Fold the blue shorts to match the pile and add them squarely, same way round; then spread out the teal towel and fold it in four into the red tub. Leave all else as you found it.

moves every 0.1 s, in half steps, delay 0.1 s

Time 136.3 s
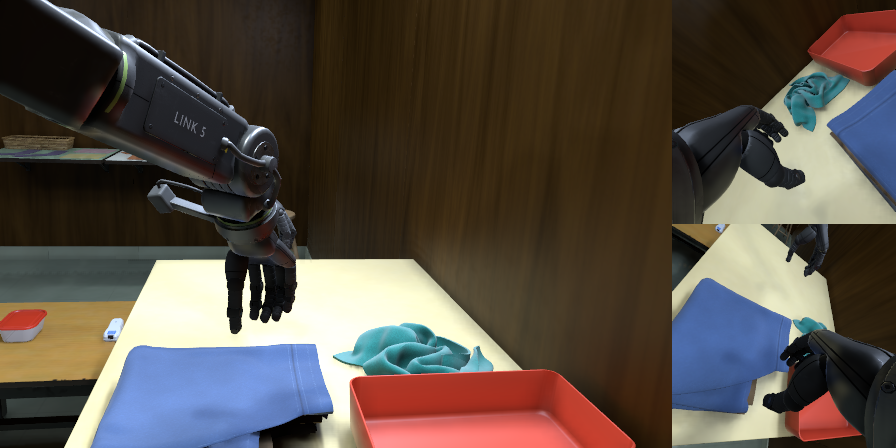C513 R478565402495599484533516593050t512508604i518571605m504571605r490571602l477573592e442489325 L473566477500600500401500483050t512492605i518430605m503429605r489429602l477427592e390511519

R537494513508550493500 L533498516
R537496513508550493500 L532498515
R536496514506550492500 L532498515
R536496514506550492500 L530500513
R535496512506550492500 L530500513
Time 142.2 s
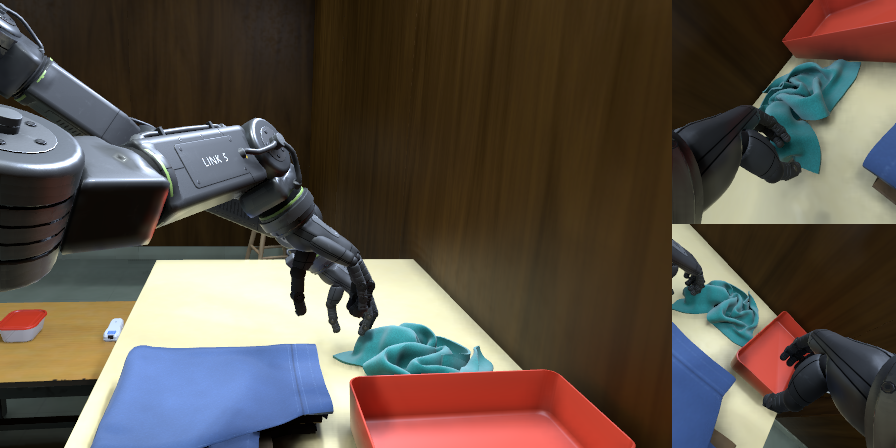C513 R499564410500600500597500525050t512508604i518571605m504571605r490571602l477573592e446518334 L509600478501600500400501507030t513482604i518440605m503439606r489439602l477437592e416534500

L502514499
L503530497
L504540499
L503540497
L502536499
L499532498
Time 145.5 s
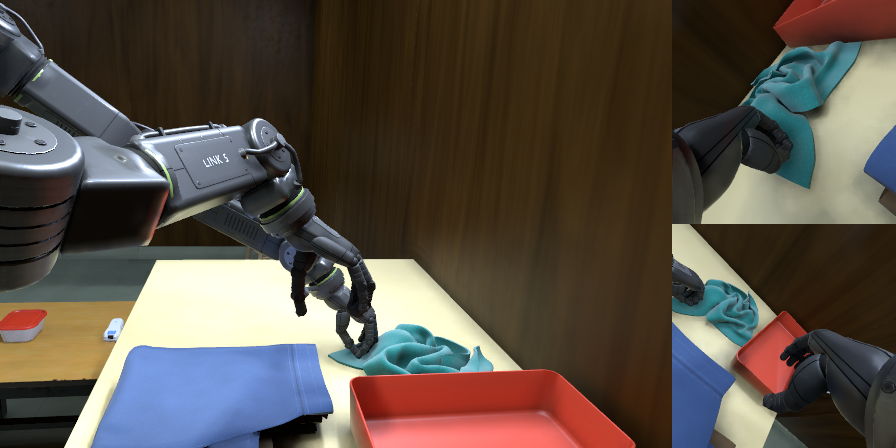C513 R499564410500600500597500525050t512508604i518571605m504571605r490571602l477573592e446518334 L511611478501600500400501507000t513458599i517453603m504453603r489452602l477451592e421535489

Lt500507504i500499501m500498502r500502500l500502500
L497502500t500503502i500498501m500500501r500501501l500501500
L499502498t500497499i499500500r500504500l500503500
Lt502485494i499506498m500503499l500502500
Lt503475487i499511495m500506497l500503500
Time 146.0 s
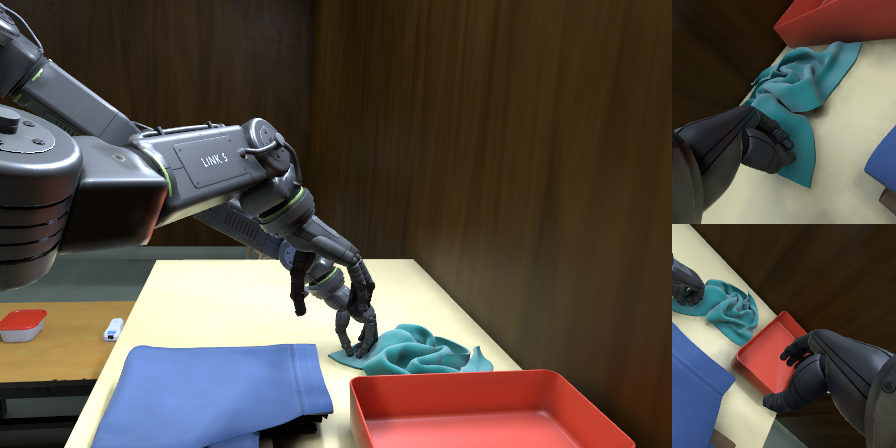C513 R499564409500600500597500525050t512508604i518571605m504571605r490571602l477573592e446518334 L511611478501600500400501507001t513466603i517453604m504453604r489453602l477451592e421535489

L497502500t503480490i500510496m500505498
Lt503487494i500508497m500503499r500501500
Lt505480487i500514493m500506497r500501500
Lt500509504i500498501m500499502r500502500l500503500
Lt500506505i499501502m500502502r500504500l500506500
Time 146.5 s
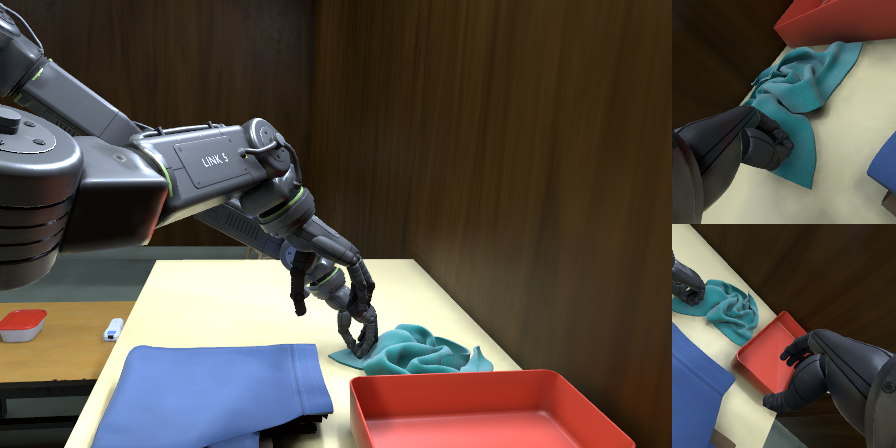C513 R499564410500600500597500525050t512508604i518571605m504571605r490571602l477573592e446518334 L512611478501600500400501507000t513455599i520455603m503456603r489455602l477454592e421535488

L497500500t500509506i497499502r500504500
Lt500504503i498502501m500503501r500505500
Lt501500501i499505499m500505500
Lt501500501
Li500506499
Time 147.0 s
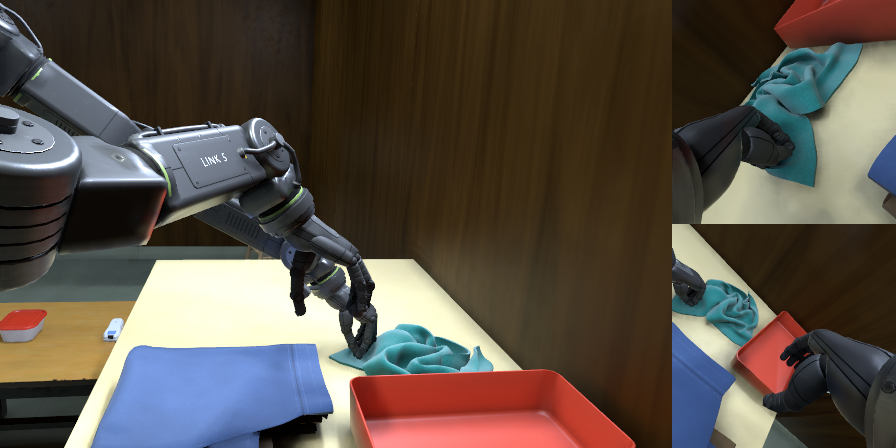C513 R499564409500600500597500525050t512508604i518571605m504571605r490571602l477573592e446518334 L512611478501600500400501508000t511459604i518456606m503459606r489461602l477460592e422535488

L493504501
hold
Lt503485494i498509496m501506497
Lt505470484i497517492m502510495
Lt508460473i496523487m502513492
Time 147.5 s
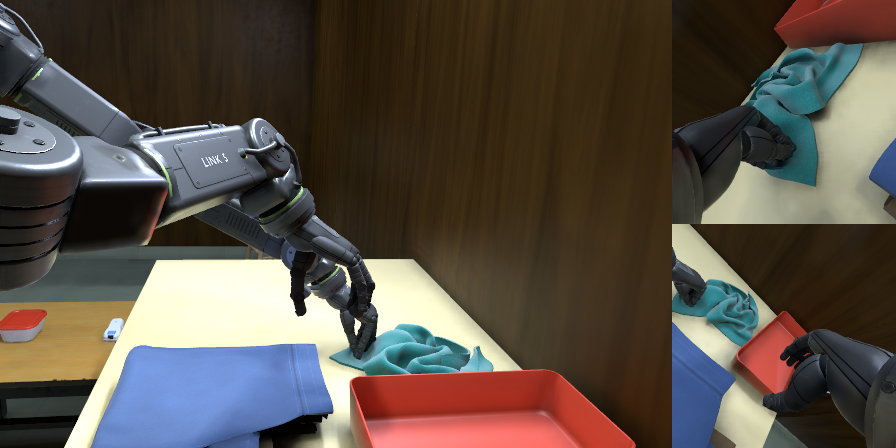C513 R499564410500600500597500525050t512508604i518571605m504571605r490571602l477573592e446518334 L512611477501600500400501507000t511458604i518457606m503460606r489461602l477460592e422535488

hold
Lt508467476
Lt508474480i497520489m501506496
Lt508476481
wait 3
L496494501
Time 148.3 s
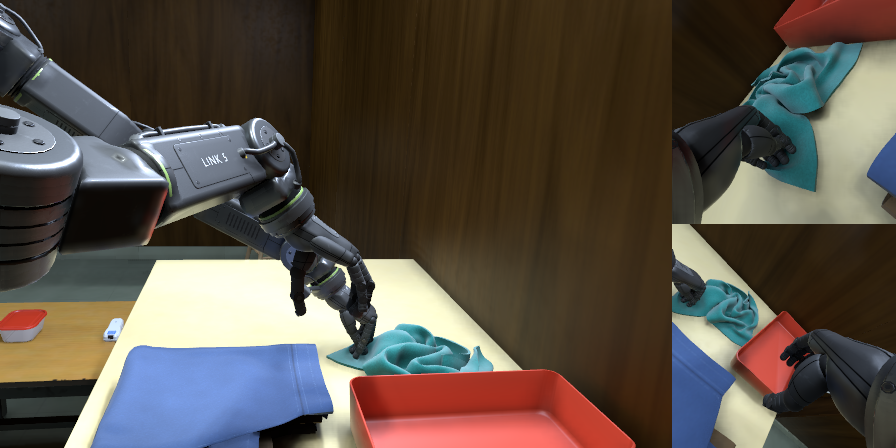C513 R499564409500600500597500525050t512508604i518571605m504571605r490571602l477573592e446518334 L512611477501600500400501507000t511445599i518460605m504467602r489461602l477460592e422535488

L496484501
L496476501
L494468500
L494464500
L494462500
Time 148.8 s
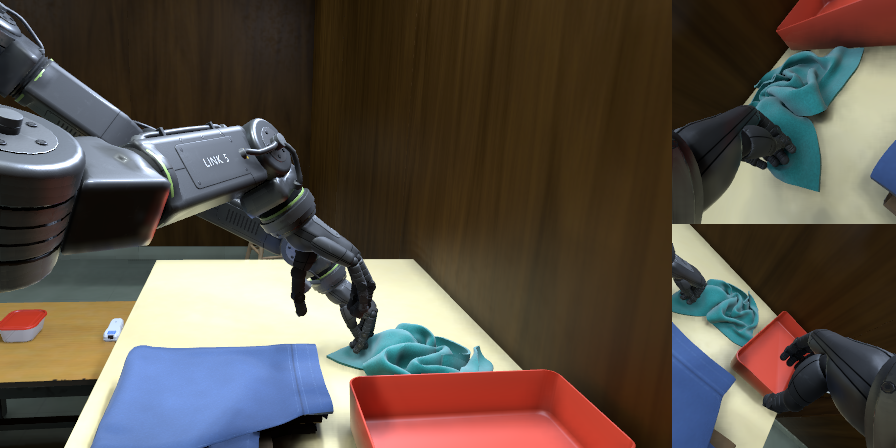C513 R499564410500600500597500525050t512508604i518571605m504571605r490571602l477573592e446518334 L512607478501600500400501507000t511445599i518460605m504467602r489461602l477460592e420535492

L497460503500496500500
L497460505500492500500
L496456511500488500500t502518506i499499501m499491504r500496500l500496500e498486528
L493454517500486500500
L491452523500486500500
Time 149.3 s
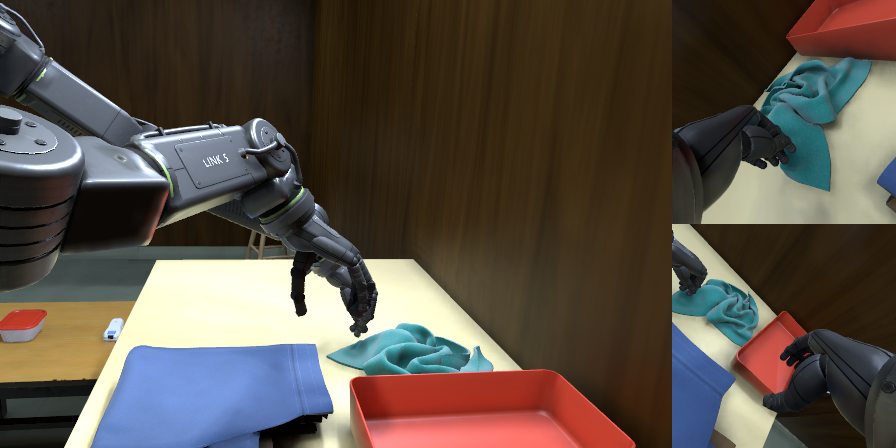C513 R499564410500600500597500525050t512508604i518571605m504571605r490571602l477573592e446519334 L512599479501600501400501502000t511449599i518458605m504466602r489459602l477457592e418533498

L491450529498486501500t501507504i500504498m499494503
L492448533500486500500t501508504i500503497m499493502
L492448533500486500500t500510505i501501498m499492503
L494460524t500515506i501498499m498492503
L495476515i501497499
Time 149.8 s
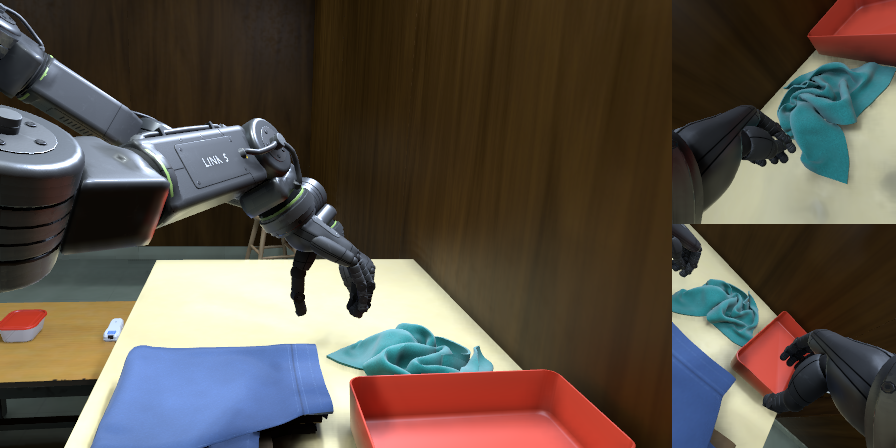C513 R499564410500600500597500525050t512508604i518571605m504571605r490571602l477573592e446519334 L510590485501600500400501493000t512450601i519460603m504464601r489458602l477456592e416530505

Lt499515505
Lt499513504i501498500
Lt498511504
Lm499494502
Lt498511503i501498501
Lt498511504
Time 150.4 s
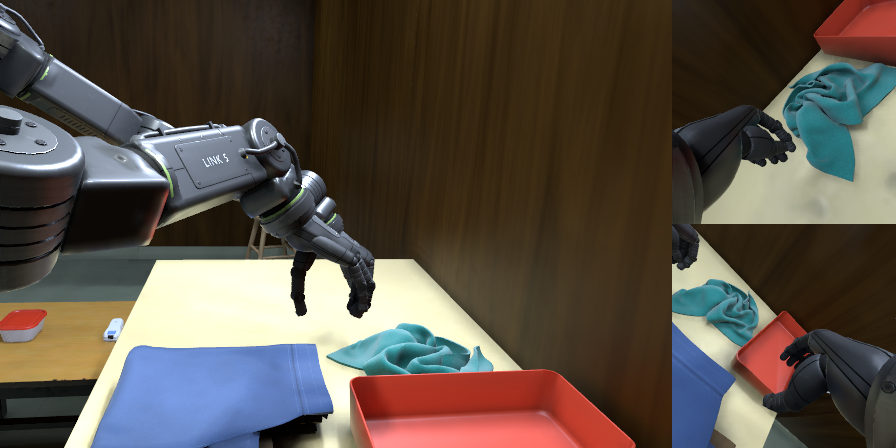C513 R499564410500600500597500525050t512508604i518571605m504571605r490571602l477573592e446519334 L510589486500600500400500492000t512451601i520459602m503462601r489458602l477456592e416530506

Lt497511503i501499501
Lt497510503
Lt497510503i501499501
Lt497509503i502500500m499496501
L498502494t497510504m500495502l500499500
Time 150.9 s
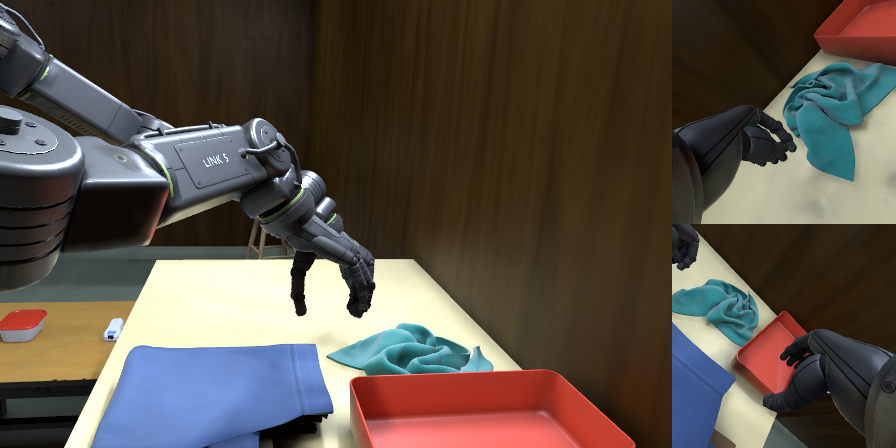C513 R499564410500600500597500525050t512508604i518571605m504571605r490571602l477573592e446519334 L510589486500600500400500492000t512452601i521460602m503462601r489458602l477456592e416530506

L495508485500502500500t496512505i502497501m500494503r500499500
L494514478499504498500t496520505i501490502m499488503r500492500l500493500
L495518476500506497500t496517505i502489502m499491503r500496500l500496500
L495518476500506497500t495518504i501492501m499489503r500495500l500495500
L493520477500506497500i500494501
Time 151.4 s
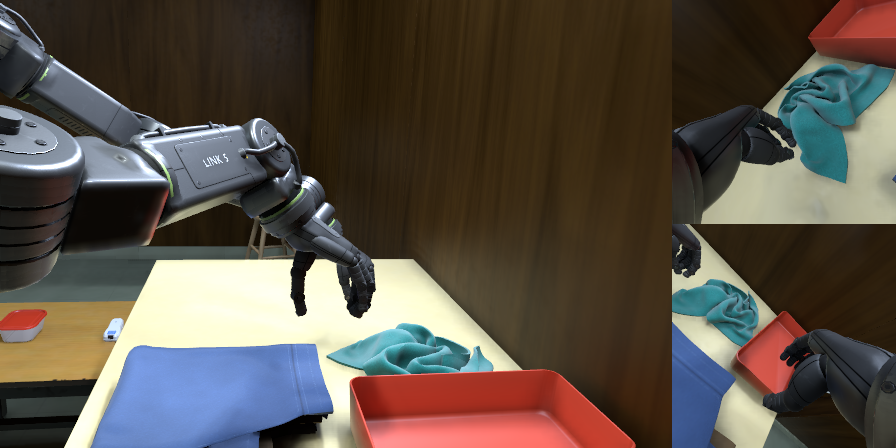C513 R499564410500600500597500525050t512508604i518571605m504571605r490571602l477573592e446519334 L510592483501600500400501494004t510468606i523451604m503453603r489452602l477451592e416532504

L493522480t500507500i497496500m501494501r500494500l500494500
L494524481500506497500i498497501r500496501l500496500
L495524485t502504499i497498500m501496500r500495500l500495500
L495524485500506497500m500498500l500498500
L496524490t502504499i499496500m500496500r500496500l500496500
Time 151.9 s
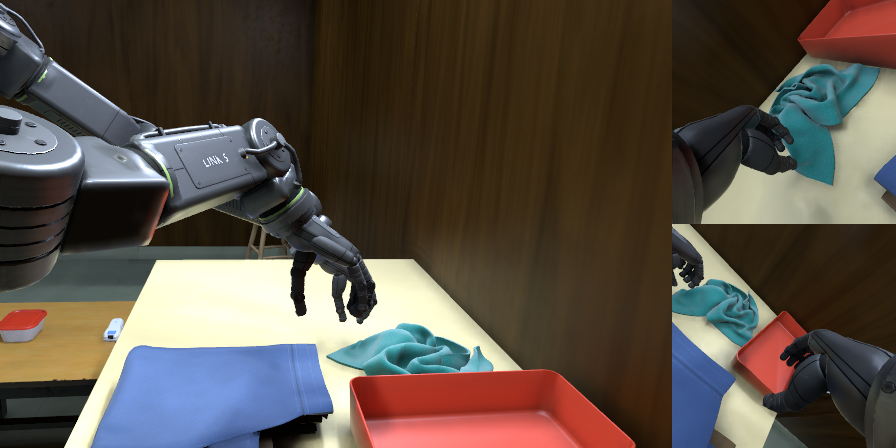C513 R499564410500600500597500525050t512508604i518571605m504571605r490571602l477573592e446519334 L509596479503600500400503498016t510475605i520447604m504446604r489446602l476445592e415534502

L496526493500506497500t501502500i499497501m500497501l500498500
L496528495t501505500i499495501m500495501r500495500l500495500
L496530498t501502500m500497501r500497500l500498500
L496532498t501506499i499495500m500495500r500494500l500494500
L497534500t501502499i499498500m500498500r500498500l500499500
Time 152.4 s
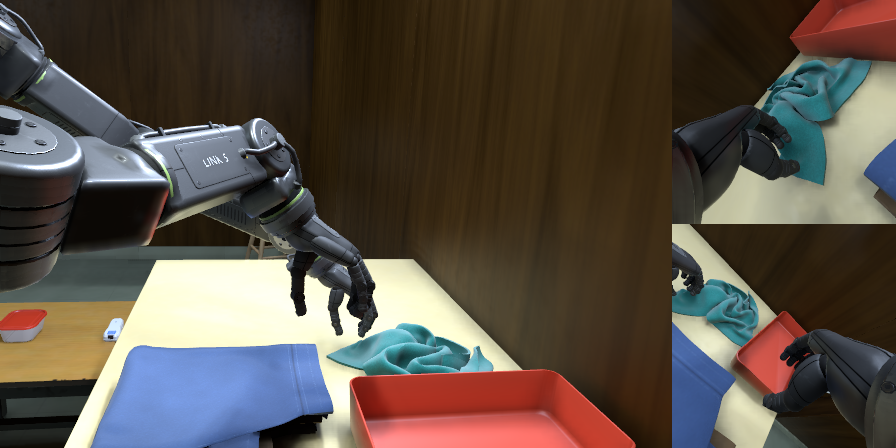C513 R499564410500600500597500525050t512508604i518571605m504571605r490571602l477573592e446519334 L509602478504600500400504501026t512480605i518441605m503441605r489441602l476440592e415535499

L497534500t501504499i499496500m500496500r500496500l501495500
L497532500t501507500i500493500m500493500r500493500l501492500
L499528498
L497524500
L497520500
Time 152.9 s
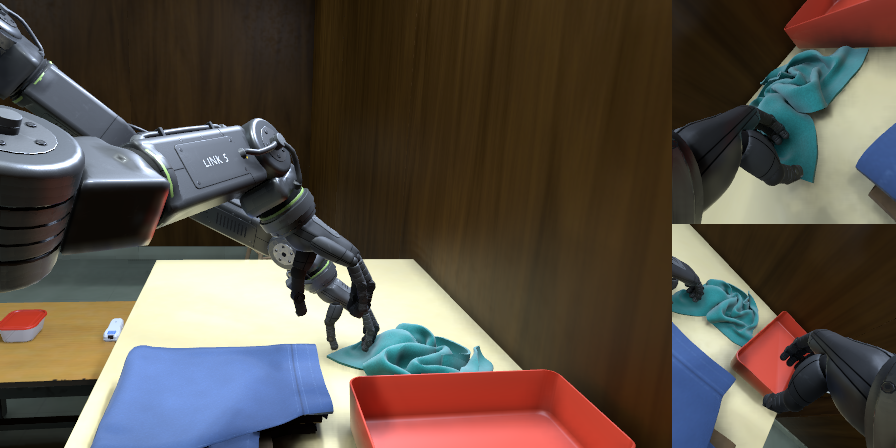C513 R499564410500600500597500525050t512508604i518571605m504571605r490571602l477573592e446519334 L509609478504600500400504501042t513488605i518433605m503433605r489433602l477431592e417537495

L497518500t500501500
hold
L497508500
Lt500501500r501499500
hold
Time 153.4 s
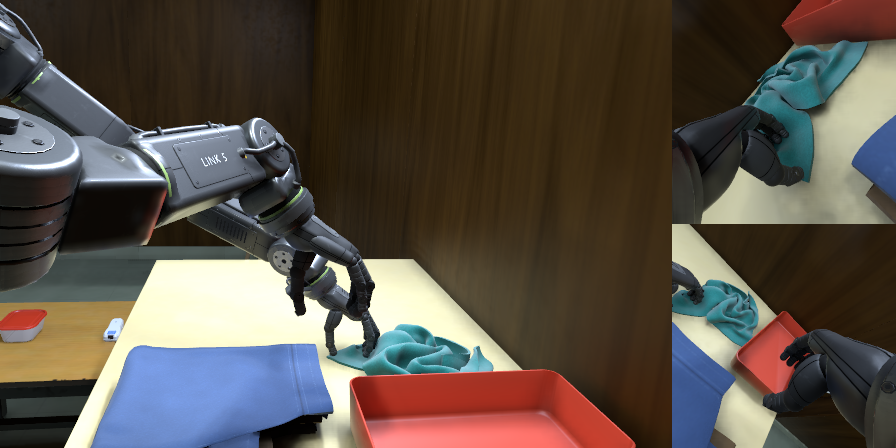C513 R499564409500600500597500525050t512508604i518571605m504571605r490571602l477573592e446519334 L509611478504600500400504501043t513488604i518432605m503433605r489432602l477430592e417537493

Li499500500
hold
Lt500499500i500501500r500503500l500502500
L497504500500500500500t500490499i500505500m500502500r500506500l500506500
L497504500499500498500t501478496i500511499m500505500
L497504500500500497500t503465489i500519496m500509498
Lt504464484i500521494m500513497r500504500l500504500
Lt503478490i500516496m500511498r500507500l500506500
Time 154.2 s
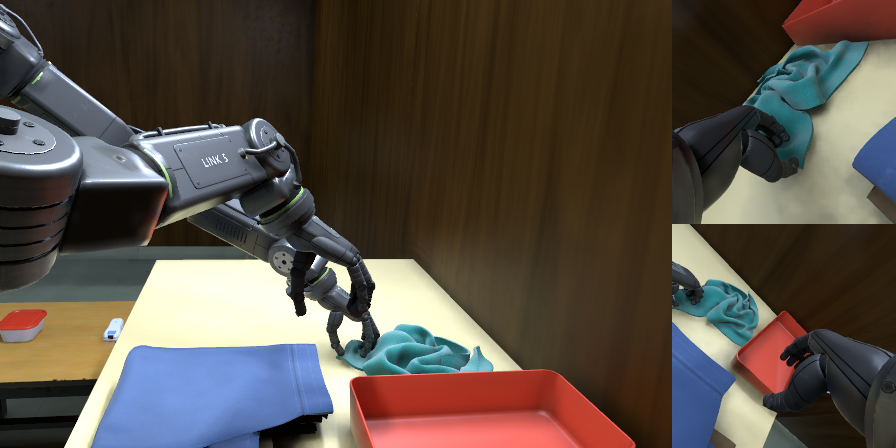C513 R499564410500600500597500525050t512508604i518571605m504571605r490571602l477573592e446519334 L510611478505600500400505501009t514464599i518445603m503439604r490437602l477436592e417538493

L494502500499500498500t500495499i499508499m500507500r500508500l500508500
Lt499502503i499505500m500503501r500507500l500507500
L497502500499500498500t499503503r500505500
Lt499507503i500502500m500500501r500502500l500501500
L497502500500500497500t499511504i500499501m500499501r500499500l500498500
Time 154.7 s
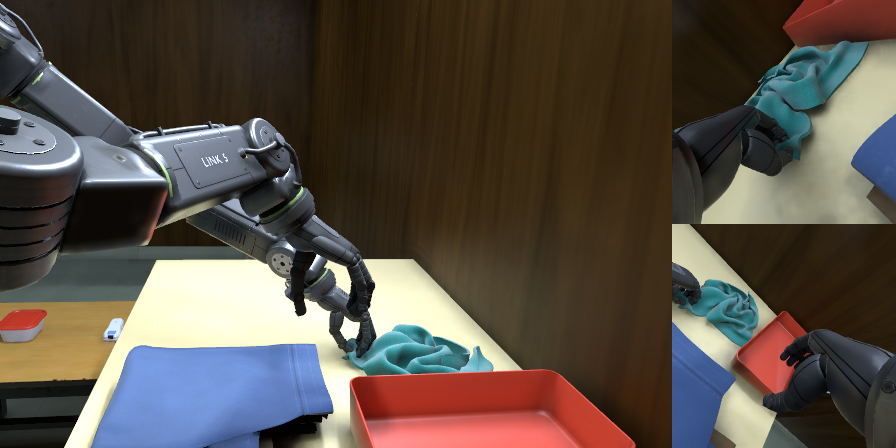C513 R499564410500600500597500525050t512508604i518571605m504571605r490571602l477573592e446519334 L510611478507600500400507501004t514463600i517447604m503446604r490446602l477445592e417538493

Lt499513503i500497501l500497500
L496502501500500497500t499508503r500501500l500500499
Lt500500501i500501500m500499501r500505500l500505500
L497502500500500497500t501489497i500506498m500502500
L497504500499500496500t503477490i500513495m500505498
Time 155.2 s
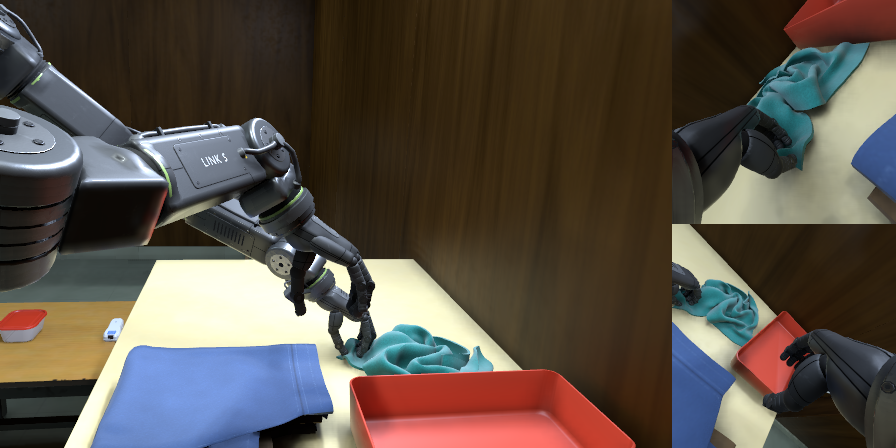C513 R499564409500600500597500525050t512508604i518571605m504571605r490571602l477573592e446519334 L510611478508600500400508501012t513471603i517446605m503446604r490448602l477446592e416538494

L497504500500500494500t505467481i499519492m501510496
L497502500499500493500
Lt505472482i500517493r500501500l500501500
L494500500500500494500i502519492m500508497r500502500l500502500
L494500500500500494500t506472482m500509497
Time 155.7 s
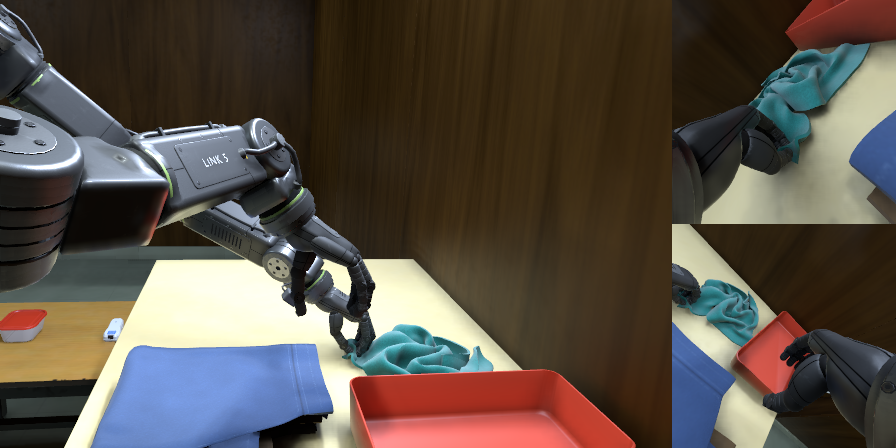C513 R499564410500600500597500525050t512508604i518571605m504571605r490571602l477573592e446519334 L510611478512599500401512501001t513462601i517449604m504448604r490450602l477449592e415539494

L493500501i499520492m500509497r500502500l500502500
L493500501t505472481r500502500
Li501521491m501510497l500502500
Lt506471481
Lr500501500
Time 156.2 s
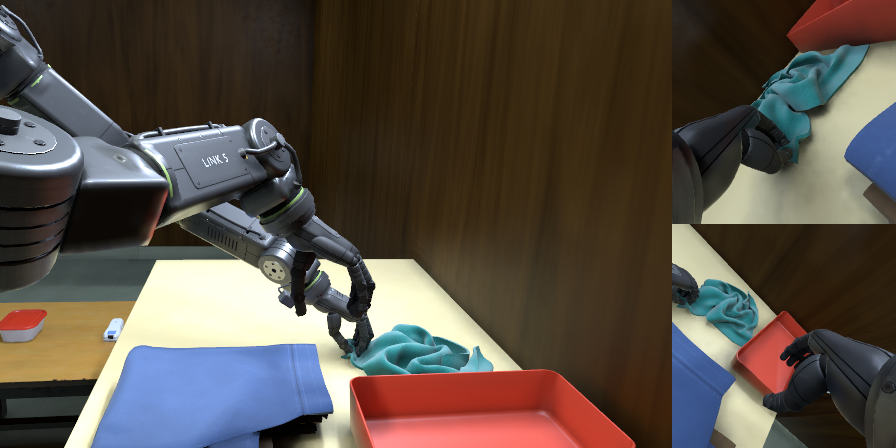C513 R499564410500600500597500525050t512508604i518571605m504571605r490571602l477573592e446519334 L510611478514599501401514501000t513462601i516449605m503450604r490453602l477452592e414540494

Li499522491m501510496r500501500
Lt504471480i498522490r500502500l500501500
hold
Lt505470480i499522490m501510496
hold
Ll500501500
Lt505469479i499523489m501510495r500501500
L496496501
L496486501
L496478501r500501500
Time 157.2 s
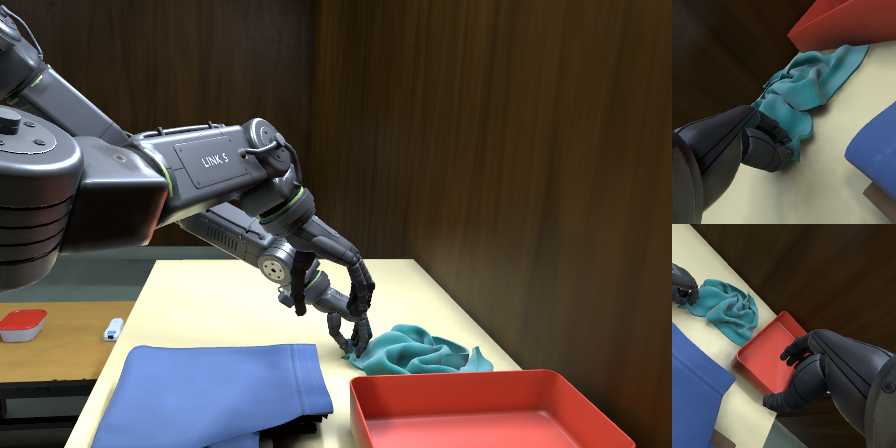C513 R499564410500600500597500525050t512508604i518571605m504571605r490571602l477573592e446519334 L509611478514599501401514501000t514462602i519449605m504451605r490455602l477454592e413540495

L496470498m500511495
L496466498
L497464500
L498462501498500501500t504469479l500501500e504484520
L498462504500500503500r500501500
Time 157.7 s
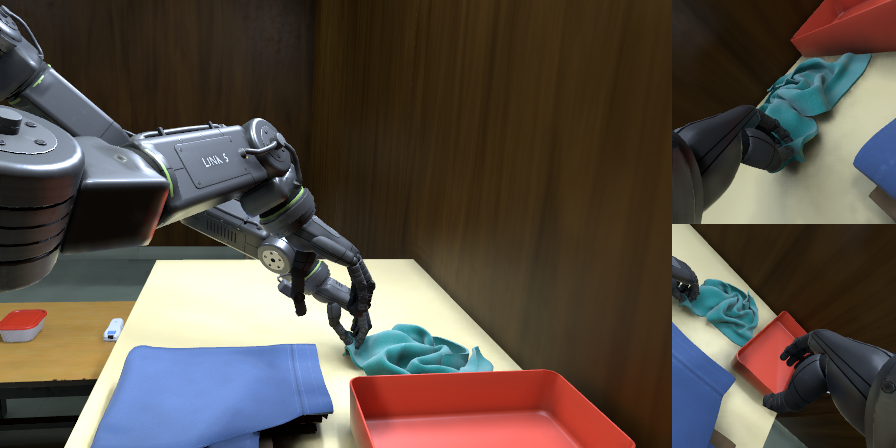C513 R499564410500600500597500525050t512508604i518571605m504571605r490571602l477573592e446519334 L509605478514599501401514501000t514461602i519449605m503453604r490456602l477454592e412539499

L499460508500500506500i497524489
L498458513500500506500
L499456520500500506500
L498456525500500506500
L501454531501500507500
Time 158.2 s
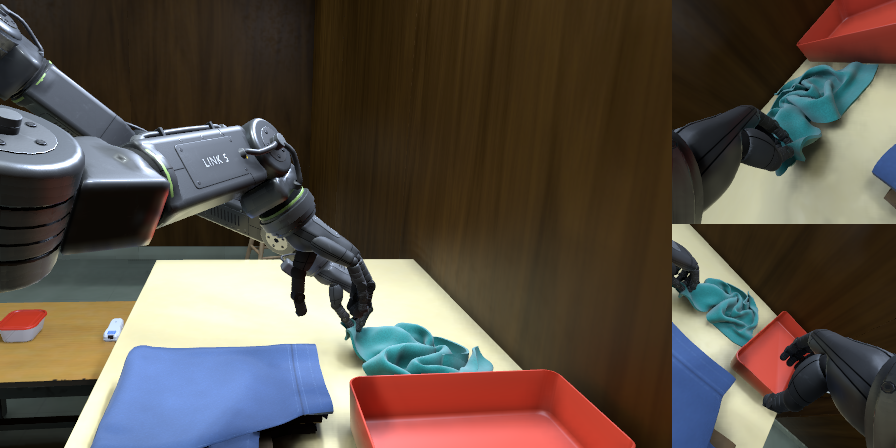C513 R499564410500600500597500525050t512508604i518571605m504571605r490571602l477573592e446519334 L509598480511599500401511501000t514461602i518449606m502453604r490457602l477455592e412535504

L500452534499500508500
L499450538
L499448541500500506500
L498458534500500506500
hold
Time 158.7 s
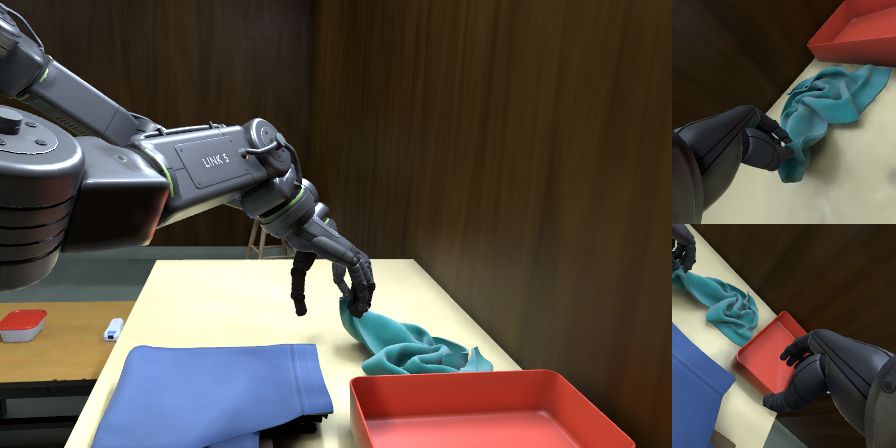C513 R499564410500600500597500525050t512508604i518571605m504571605r490571602l477573592e446519334 L509589488507600500400507501000t514461602i518449606m502453604r490457602l477455592e412530510

hold
hold
hold
hold
hold
B500503500
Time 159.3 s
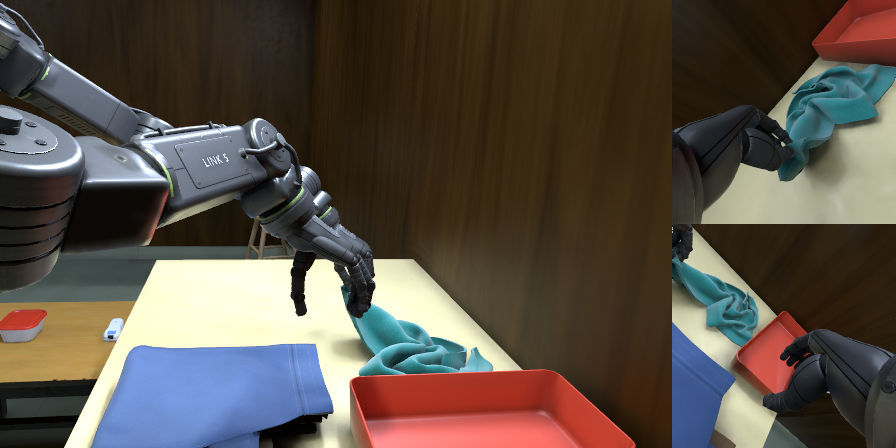C513 R499564410500600500597500525050t512508604i518571605m504571605r490571602l477573592e446519334 L509586490505600500400505501000t514461602i518449606m502453604r490457602l477455592e413529510

B501510500
B502519500
B503528500
B503537500
B504545501
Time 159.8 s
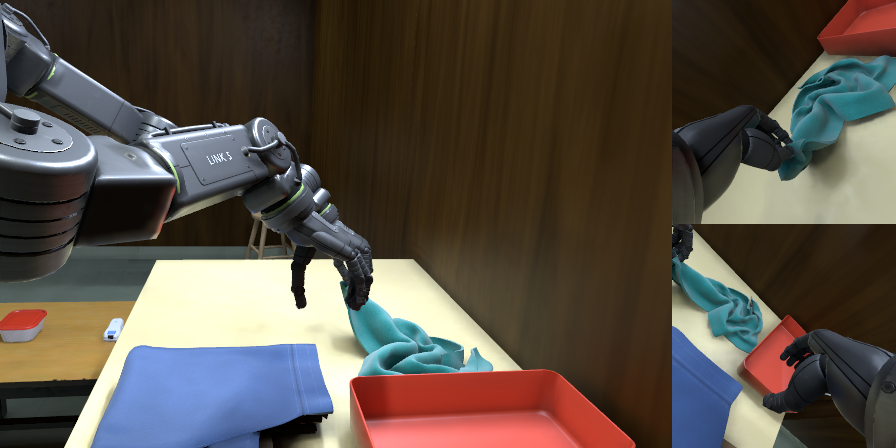C513 R498564420500600500597500525050t512508604i518571605m504571605r490571602l477573592e445519345 L509586500505600500400505501000t514461602i518449606m502453604r490457602l477455592e412529521

B504552501
B505558501
B505563500
B506567500
B506569500
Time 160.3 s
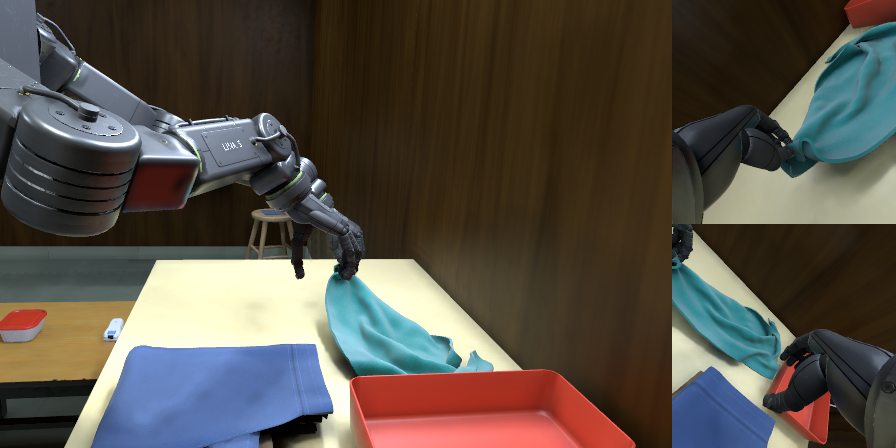C513 R496564450500600500597500525050t512508604i518571605m504571605r490571602l477573592e443519375 L506586530505600500400505501000t514461602i518449606m502453604r490457602l477455592e409529551

B506570501
B506570501
B506568501
B506565501
B505561501
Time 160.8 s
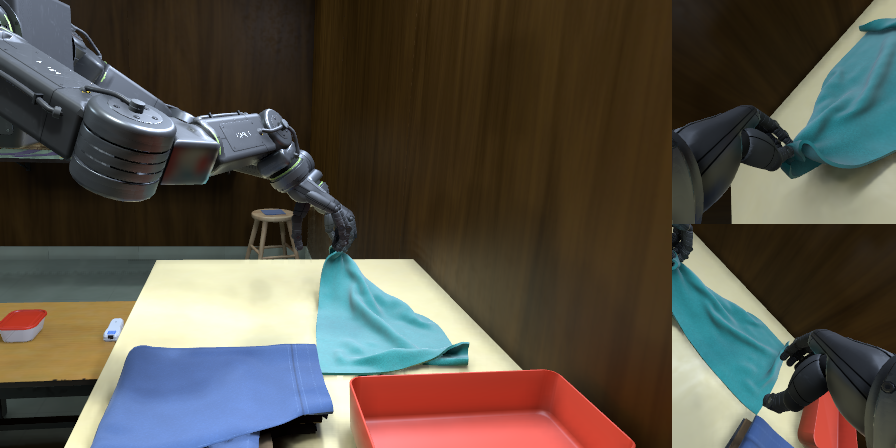C513 R493564487500600499597500526050t512508604i518571605m504571605r490571602l477573592e440519410 L503587567505600500400505500000t514461602i518449606m502453604r490457602l477455592e406529586

B505556500
B504550500
B504543500
B503534501
B503525500
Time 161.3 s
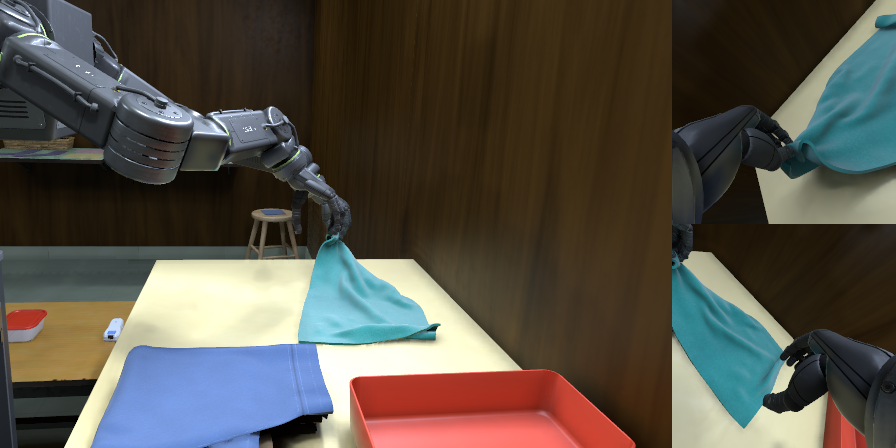C513 R491564512500600499597500526050t512508604i518571605m504571605r490571602l477573592e438519434 L501587591505600500400505500000t514461602i518449606m502453604r490457602l477455592e404529611

B501516500
hold
hold
hold
hold
